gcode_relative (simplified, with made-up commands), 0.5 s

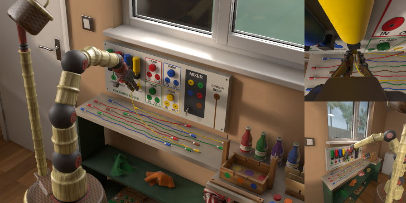R 606 366 168, 54 23 -81, 38 -92 -1, 12. Base. Camera -512 -1530 1346, 47 73 -50, 84 -54 0

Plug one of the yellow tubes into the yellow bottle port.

G91 G1 X6.5 Y2.8 Z-1.1 A-0.6 B-3.0 C0.7 S6.3
